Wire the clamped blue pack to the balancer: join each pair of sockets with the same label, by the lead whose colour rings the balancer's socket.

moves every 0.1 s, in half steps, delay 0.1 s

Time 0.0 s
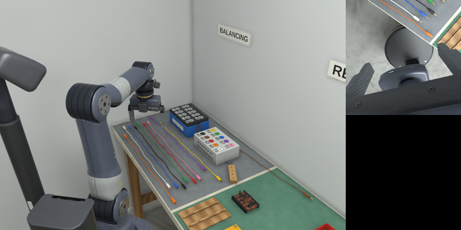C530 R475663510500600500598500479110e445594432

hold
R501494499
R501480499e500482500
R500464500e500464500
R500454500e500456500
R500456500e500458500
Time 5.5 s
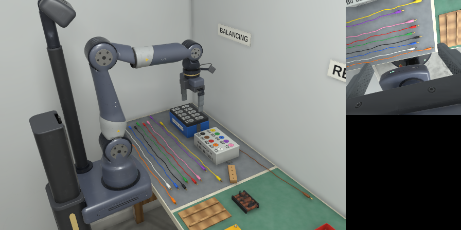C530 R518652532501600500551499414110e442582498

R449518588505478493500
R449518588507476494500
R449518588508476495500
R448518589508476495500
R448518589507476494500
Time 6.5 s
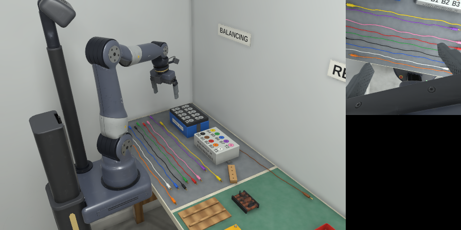C530 R491662580509599513582499443110e444582501

R489502517502496501500
hold
hold
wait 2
R501498496
hold
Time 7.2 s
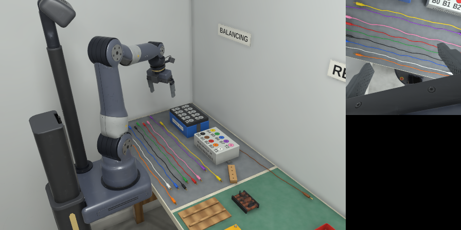C530 R488663584509599515584500446110e445582504

hold
R501500498
hold
R507502494500498500500
R535518475495492502500
R567536455490486505500
R582546444486480508500
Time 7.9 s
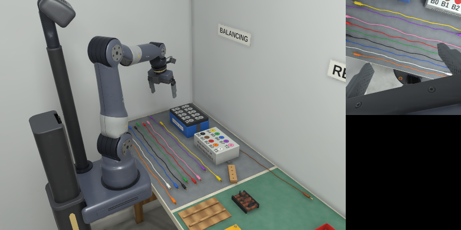C530 R491664582508599513586500449110e446582504

R583546440484474507500
R583544440483472506500
R581544441481472505483
R582544442481472505500
R583546440479470505469
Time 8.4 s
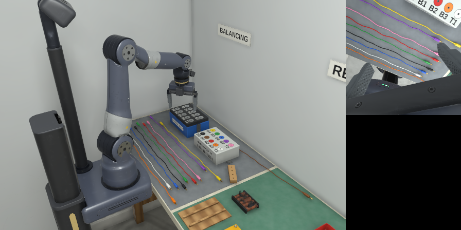C530 R513677567500600500595500469110e457585513

R581544441478470502500
R581542441478468500473
R581540441477468500500
R580540443477468500477
R578540447477470498500
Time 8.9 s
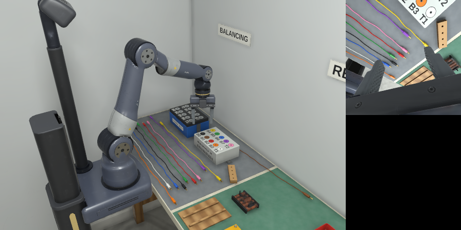C530 R535689551499598479600501498065e474591521

R581538445478470496481
R578536447479470494500
R578538447479468492482
R580538447479468492500
R580536447480470490500
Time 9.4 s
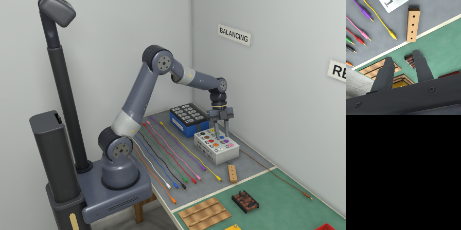C530 R556699536510592461597501526029e489600525

R582536448479470488500
R582536448479468488500
R583536451481468488500
R584536449482470487500
R588540448482468485500
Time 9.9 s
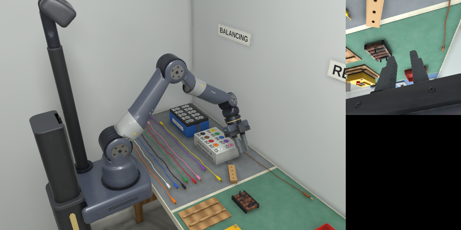C530 R578710522529582450586501552024e501609525

R588538450485468483500
R590538449485470483500
R590538449485470483500
R590540451488470482500
R584536453489472483500
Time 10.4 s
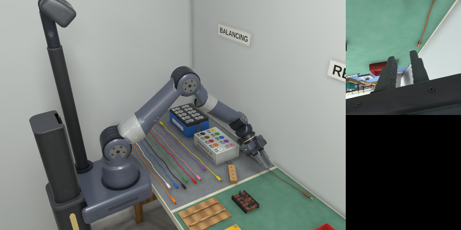C530 R602721508553569450568501573024e514621520

R571530461492478486500
R554522471495484490500
R540516479497488490500
R532512484498490493500
R518506492500494496500
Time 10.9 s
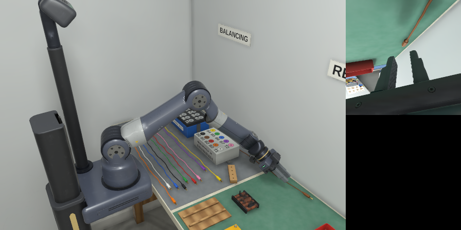C530 R620729498568559456554501584024e523633513

hold
hold
hold
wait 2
R497496501
hold
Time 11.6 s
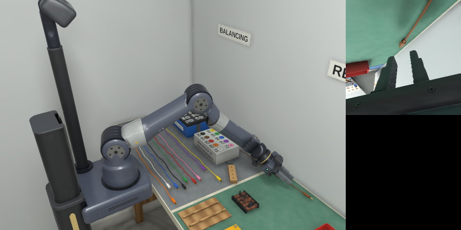C530 R622730497570558458551500586024e524635512

hold
hold
R529514481500494500500
R559528463500490500503
R567536455500490500500
R559534465501490498500
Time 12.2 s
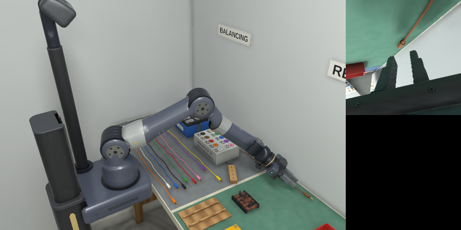C530 R628733493571558460548500587027e526640509

R539534476501492498500
R520530488
R508526495
R501522498
R501518498
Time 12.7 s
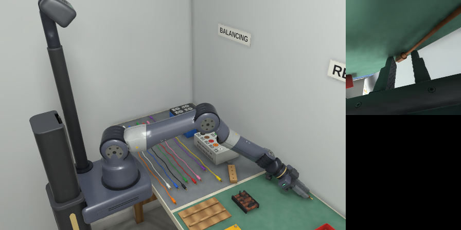C530 R638741488573558464544500590028e531653505

hold
hold
R499510497501498503472
R499504497
R499502497
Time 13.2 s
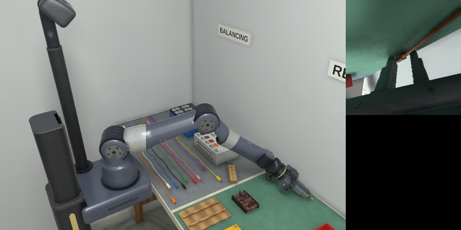C530 R638741488574557464543500590020e531653505

hold
hold
hold
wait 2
R497482497
R497460497502502501500
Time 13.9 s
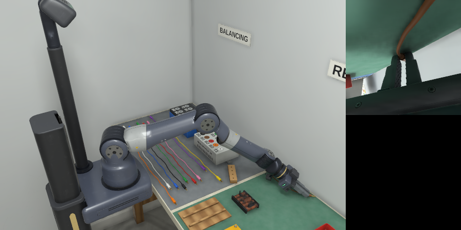C530 R638741488574557464543500590010e531653505

R495430492507506498500
R488414480512512496500
R479408460517518496500
R471416442519520495500
R464426426521522495500
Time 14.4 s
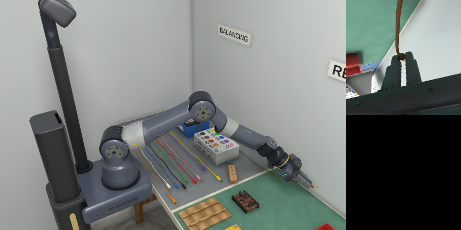C530 R635722481572559463552490585010e526638502

R461436418521522495500
R458440413521524495500
R458442413522524493500
R458442415524524494500
R458442415524524494500
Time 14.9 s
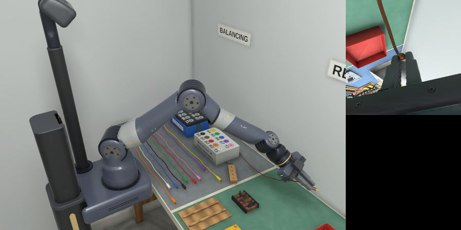C530 R624705459567563461567471568010e517622491

R458442415524524494500
R458442415524526494500
R457442417524526494500
R457442417526526495500
R453442422526526493500
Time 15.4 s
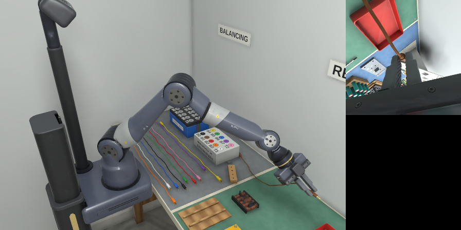C530 R613690437561569461578454542010e506611481

R445442436526528493500
R437460491526528495500
R436482548526526495500
R444502584526526495500
R453512595526526493500
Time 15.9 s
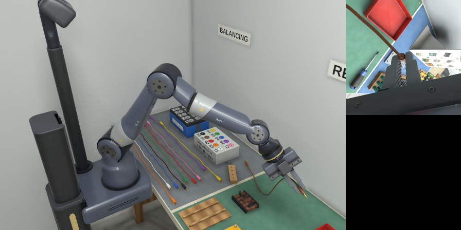C530 R598680434556574464581443509010e494601479

R458518599526526493500
R460518598526526495500
R459518600527528496500
R460518598527526496500
R461518596526526493500
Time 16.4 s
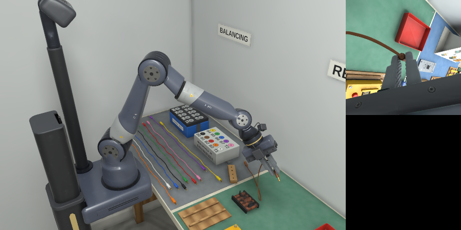C530 R587685460552579469576440475010e486594490

R460516598526526493500
R460516598526526493500
R459518600528528494500
R460518598527526496500
R459518602527526496500
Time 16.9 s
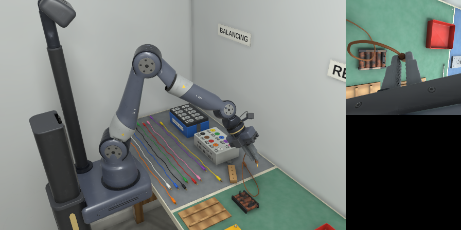C530 R576690487551582475561445443010e480590499

R459516600526526493500
R459516602526526493500
R459518602527526496500
R459518602527526496500
R459518600526526495500
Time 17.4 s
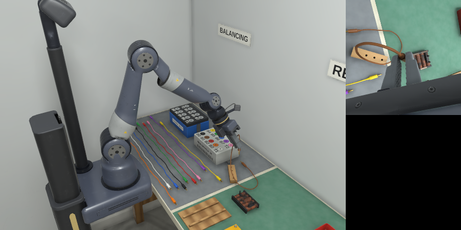C530 R567694512551584482544457421010e476589507

R459518602526526493500
R459518602526524495500
R459516600524524494500
R461516603524524494500
R461518603524522494500
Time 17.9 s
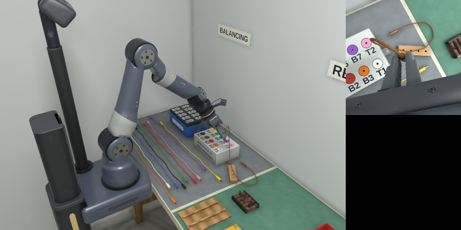C530 R555699542553584490519477405010e474590516

R460516598523522496500
R459518600521522495500
R459518600521520495500
R462522594519518496500
R467528581514512497500
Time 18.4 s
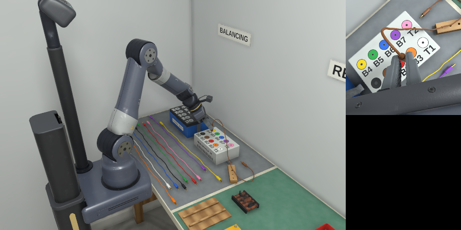C530 R544704570556583495499495400010e473593529

R474534563507506498500
R487538534
R494536510
R498520499
R499506497
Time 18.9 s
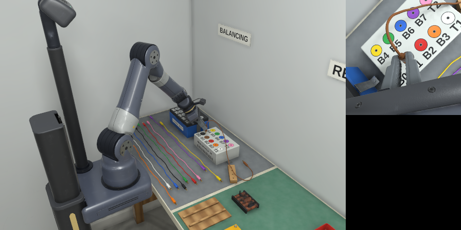C530 R540714582556583497494500400010e474600541

hold
hold
hold
hold
R501498496
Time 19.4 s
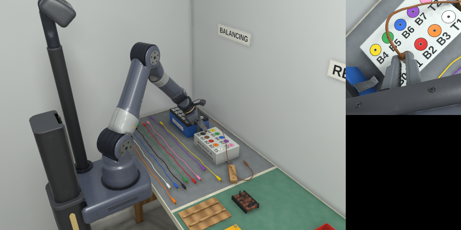C530 R540714582556583497495500400010e475600541

R502498494
hold
hold
hold
hold
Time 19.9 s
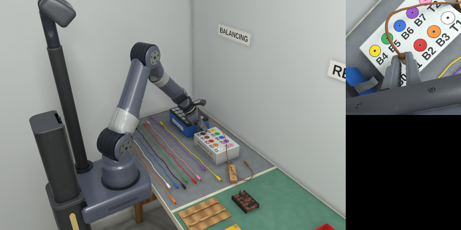C530 R540714581556583497495500400010e475600541

R503510499501500496500
R503520497
R501522498503500497500
R501516498
R499512497
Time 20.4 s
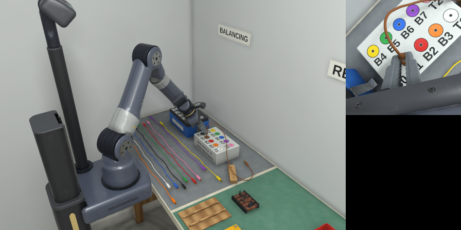C530 R541717581558581498495501400010e476602543

R499510497
R499510497
hold
hold
hold
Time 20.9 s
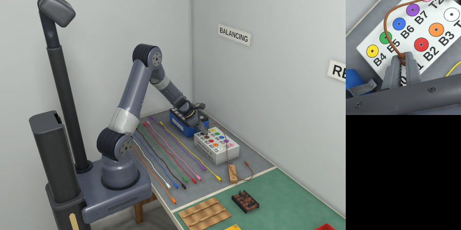C530 R541718581559581498495502400010e477602544

R499502497
R499498497499498504500
hold
R499500497499500502500
R499506497
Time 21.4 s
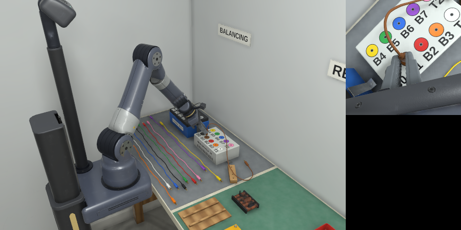C530 R541718581558582498495501400010e476602543

R499510497
hold
hold
R501502498501500503500
R501496498
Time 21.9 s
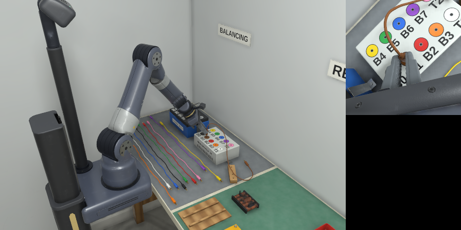C530 R541718581559581498495501400010e477602544

R501498498
R503502499
R501506498
R501508498
R499508497
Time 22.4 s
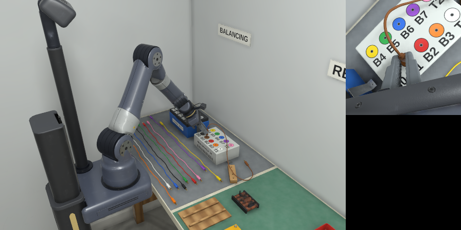C530 R541719581558581498495501400010e477602544

hold
hold
R498510499
R498518499
R498526499501500503500
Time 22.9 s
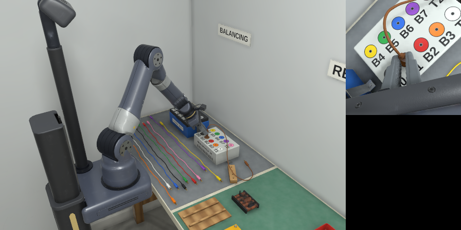C530 R541720581558581498495501400010e477603544

R501530498500500504500
R501534498500500506500
R503534499
R503526499
hold
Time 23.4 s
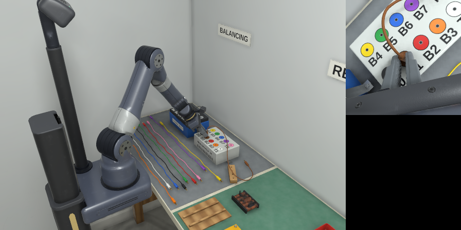C530 R541723581558581498494501400011e479605546

hold
hold
R501512498
R498500499501500503500
R498498499
hold
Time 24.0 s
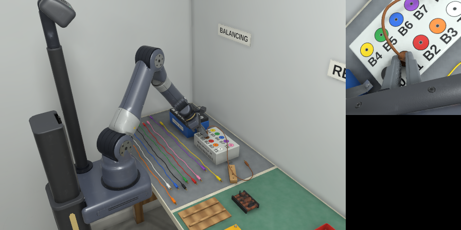C530 R541723581558582498495501400010e479605546

hold
R500496500500498500510
hold
R499498497
hold
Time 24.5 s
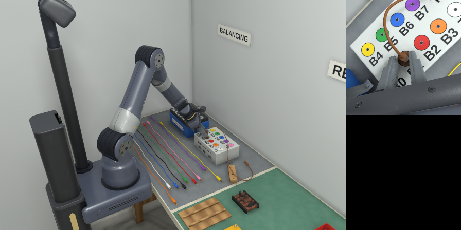C530 R541723581558582498495501400020e478605546

R493476497
R483432500
R481400499504502501500
R489392496508506507500
R503404486512512513500
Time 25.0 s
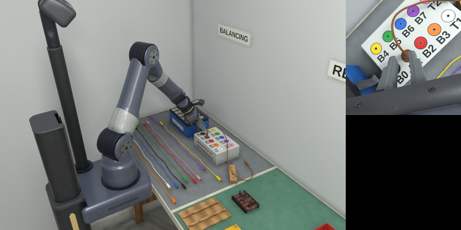C530 R538710581557582498495502400020e472598539

R520424471518518520500
R531446458521520523500
R539468449522520526500
R545486444522520526500
R543496444520520525500
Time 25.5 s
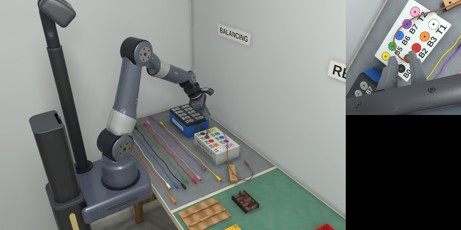C530 R544692573542591505478515404020e469590524

R542500446520520525503
R542502447523520524500
R539502449523522524500
R538500450520522525500
R539500449520520525500
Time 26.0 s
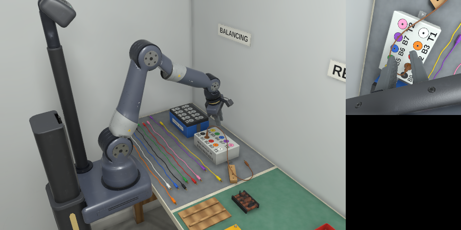C530 R555692559522596518456527414023e478592516

R538502450523520524500
R538504452523520524500
R538510452520520525500
R537516454520520525500
R536522456521520523500
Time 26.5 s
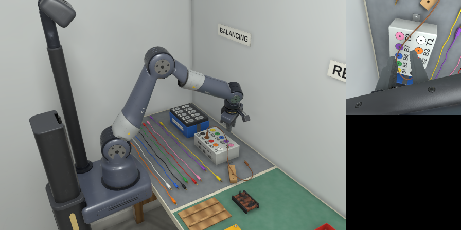C530 R565693547506594533436530429023e491597510

R533528459521520523500
R530534462522520526500
R529542464522522526500
R527548468521522523500
R527552470521520523500
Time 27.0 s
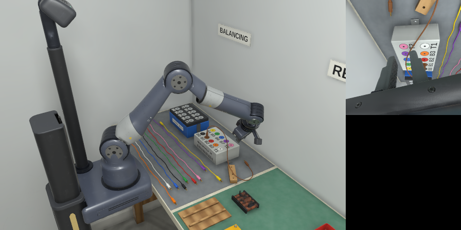C530 R575702536492584554416524451023e507609501

R525554469521520523500
R524556471521520523500
R526558471523520524500
R523560473521520523500
R519556477518518520500
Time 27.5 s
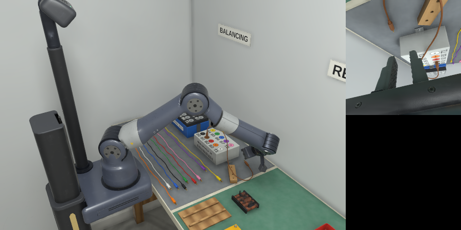C530 R582717528487569571405511471023e521628492

R512548485513514516500
R505542493510510512500
R500530500508506507500
R500512500503504503500
R498500499
